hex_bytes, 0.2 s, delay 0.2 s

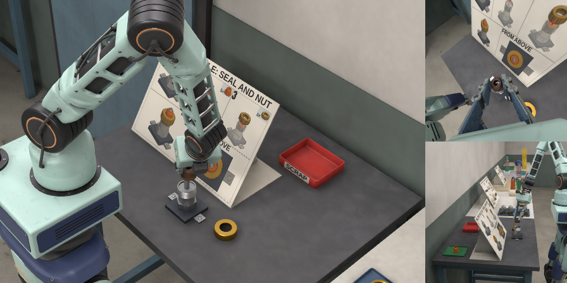R -27 1159 1277, -13 82 55, 97 1 23, 29. Base. Camera 2111, 2 65 76, 100 -3 0

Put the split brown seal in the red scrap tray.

732A0F7B479B814886FFF800800800
